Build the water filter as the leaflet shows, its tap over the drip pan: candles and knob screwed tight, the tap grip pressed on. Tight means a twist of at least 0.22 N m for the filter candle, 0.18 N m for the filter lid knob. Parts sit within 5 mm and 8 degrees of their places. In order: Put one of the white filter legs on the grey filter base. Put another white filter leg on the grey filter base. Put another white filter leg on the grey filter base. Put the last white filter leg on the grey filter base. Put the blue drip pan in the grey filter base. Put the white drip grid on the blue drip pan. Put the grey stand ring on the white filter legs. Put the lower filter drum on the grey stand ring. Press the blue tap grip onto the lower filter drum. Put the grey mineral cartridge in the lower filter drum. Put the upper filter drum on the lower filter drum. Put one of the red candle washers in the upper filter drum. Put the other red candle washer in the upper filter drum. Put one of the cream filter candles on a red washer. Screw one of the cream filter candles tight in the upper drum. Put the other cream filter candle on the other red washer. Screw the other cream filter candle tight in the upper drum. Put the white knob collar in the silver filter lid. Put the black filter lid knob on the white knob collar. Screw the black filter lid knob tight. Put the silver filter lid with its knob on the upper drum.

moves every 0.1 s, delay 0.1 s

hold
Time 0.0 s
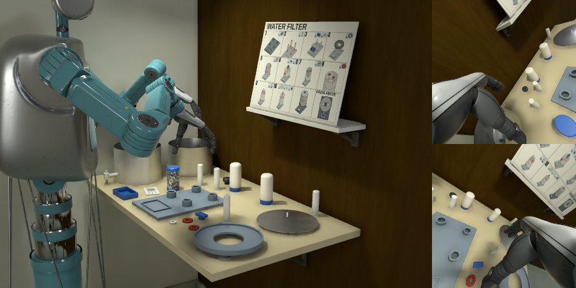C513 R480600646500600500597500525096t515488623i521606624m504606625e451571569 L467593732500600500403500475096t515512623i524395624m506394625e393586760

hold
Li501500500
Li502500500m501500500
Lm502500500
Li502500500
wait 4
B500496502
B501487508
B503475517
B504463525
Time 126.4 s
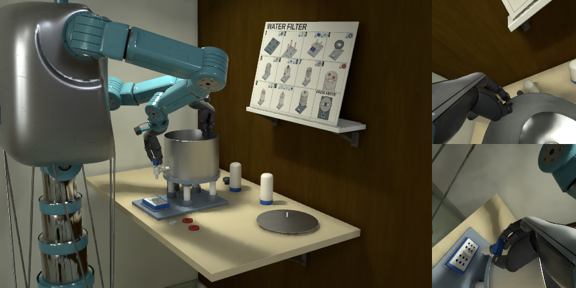C513 R450611660520597511454500589028t515526624i525576626m506563624e494531585 L489598701500600500449500414000t515461623i524450624m502450625e406562695

R500504500
hold
Lm497511494
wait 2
R501504500
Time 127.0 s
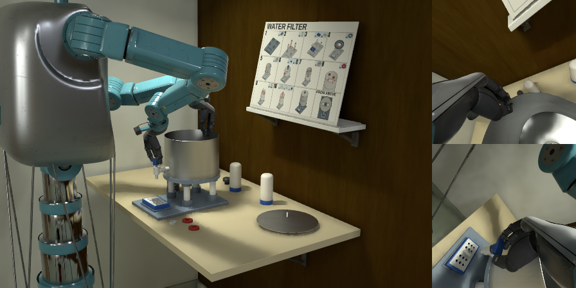C513 R449611660520597511454500589028t515526624i525576626m506563624e494531585 L489598701500600500449500414000t516461624i524449624m509450625e406562695

R502504501
hold
R500504502
R498504501
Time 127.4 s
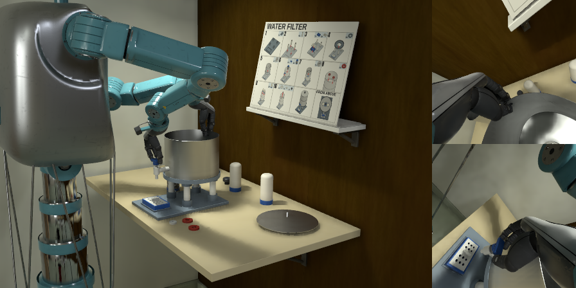C513 R450611660520597511454500589028t515526624i525575626m506563624e494531585 L489598701500600500449500414000t516461623i524449624m508450625e406562695

R498504500
R499504498
R500504497 Li497508497m497512493
R501504498
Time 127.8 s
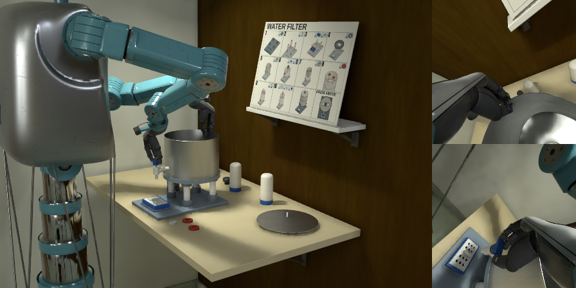C513 R449611660521597511454500589028t515526624i525576626m506563624e494531585 L489598701500600500449500414000t516461624i524449624m508450625e406562695

R502504499
R502504500
R502504501
R500501502
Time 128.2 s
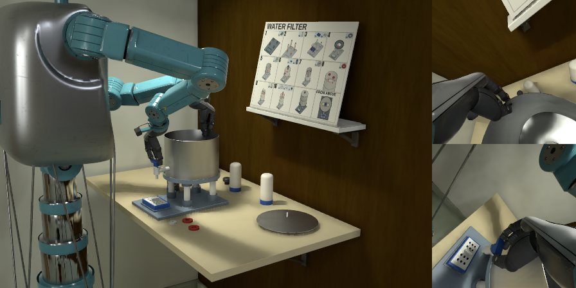C513 R450612660520597510454500589028t516526624i524576626m506562624e494531585 L490598701500600500449500414000t514460623i523449625m502450625e406562695

R498500501
hold
hold
hold
R500503500 Li498509496m503513492
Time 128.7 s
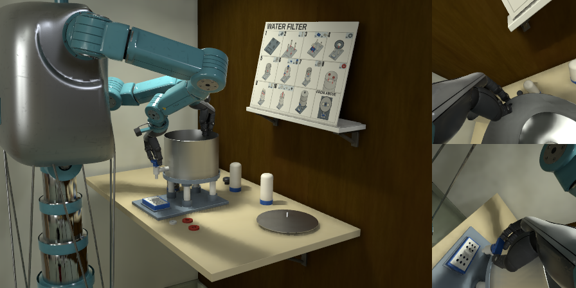C513 R450612660520597511454500589028t517526624i524576626m506562624e494532585 L490598701500600500449500414000t514460623i523449625m502450625e406562695

R500506500
R499508500
R500509500 Lt501477490m499512493
R500510500
